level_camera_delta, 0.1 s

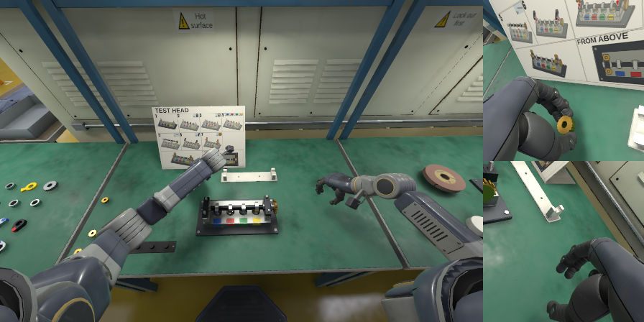R 322 597 342, 0 100 0, -52 0 85, 40, tips 15 20 124, 24 74 125, 7 74 125, -10 40 66, -21 39 60. L -166 646 473, 0 100 1, 73 1 -69, 19, tips 15 -31 124, 24 -64 125, 6 -65 125, -10 -41 57, -22 -41 52. Base. Camera 710, 0 75 66, 100 0 0

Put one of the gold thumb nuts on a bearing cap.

R500500500500500500501t500500500i500500500m500500500r500500500l500500500 L541484471499517499485t501486496i499507498m500508497r500500500l500500500 B500500500
